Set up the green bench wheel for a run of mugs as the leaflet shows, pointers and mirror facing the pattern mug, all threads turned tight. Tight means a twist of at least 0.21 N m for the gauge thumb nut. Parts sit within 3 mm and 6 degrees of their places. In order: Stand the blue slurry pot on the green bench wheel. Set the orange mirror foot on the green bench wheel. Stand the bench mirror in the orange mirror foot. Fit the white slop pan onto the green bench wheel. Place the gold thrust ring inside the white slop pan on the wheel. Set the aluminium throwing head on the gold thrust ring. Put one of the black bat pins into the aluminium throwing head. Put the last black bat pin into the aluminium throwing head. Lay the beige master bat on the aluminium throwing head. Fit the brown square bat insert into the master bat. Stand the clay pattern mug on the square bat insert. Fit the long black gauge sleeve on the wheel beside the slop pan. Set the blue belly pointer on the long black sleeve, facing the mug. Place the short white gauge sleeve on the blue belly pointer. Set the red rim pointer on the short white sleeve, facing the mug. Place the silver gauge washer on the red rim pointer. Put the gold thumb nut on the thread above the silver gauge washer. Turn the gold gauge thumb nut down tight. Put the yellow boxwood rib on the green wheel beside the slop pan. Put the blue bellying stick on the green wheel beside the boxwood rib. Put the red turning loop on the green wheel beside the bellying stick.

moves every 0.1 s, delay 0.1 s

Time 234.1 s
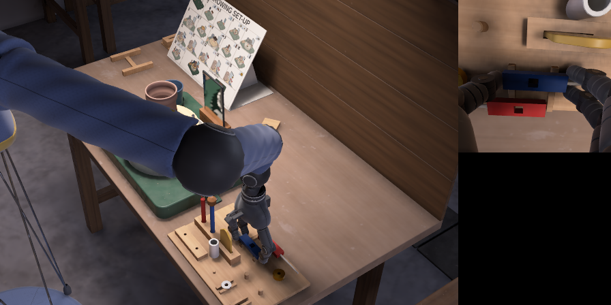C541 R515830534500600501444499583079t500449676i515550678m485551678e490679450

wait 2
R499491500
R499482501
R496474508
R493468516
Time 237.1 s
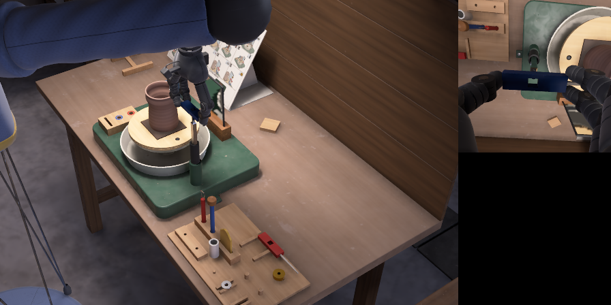C541 R476760590500600501443499582079t500449676i515550678m485550678e501634494

hold
hold
R499508500501500500500
R499516499502499500500
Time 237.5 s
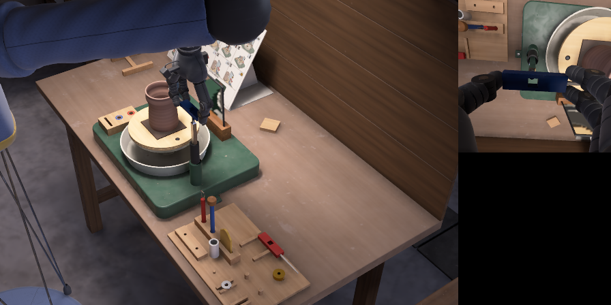C541 R476760591500600501442499582079t500449676i515550678m485550678e501635494

R499515499
R499509500e501506497
R498505501e501503497
R498503501e501503496
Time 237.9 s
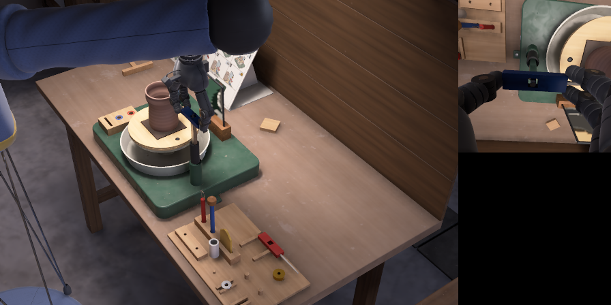C541 R476766590499600503442497581079t500449676i515550678m485550678e502638493

R498503500
R498505500
R499510500
R499515500
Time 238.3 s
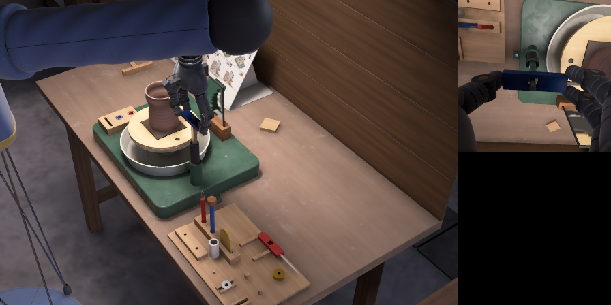C541 R476769590500600503442498581079t500449676i515550678m485550678e503640494

R498518500
R498520501
R498520501e503513500
R498520500501500499500e502512500
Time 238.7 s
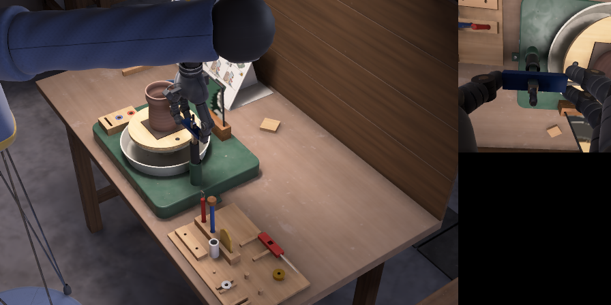C541 R476777590499600503442498581079t500448676i515550678m485550678e504646496

R498518500
R498515500
R498509500
hold
